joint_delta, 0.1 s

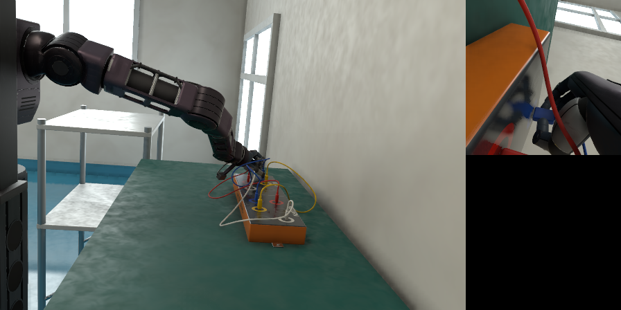R joints 23 75 -51 72 -9 -34 43, 457 -650 56, 8 -85 -52, 100 5 7, 4, tips 12 29 89, 15 52 94, 6 38 52, -9 37 47, -19 35 43. Torso joints 660. Base. Camera -858 -510 376, 98 -2 -20, -1 -100 9

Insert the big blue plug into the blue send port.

R491490504486479507519496t507525480i509468472m500500500r500500500l501500500 B500500500
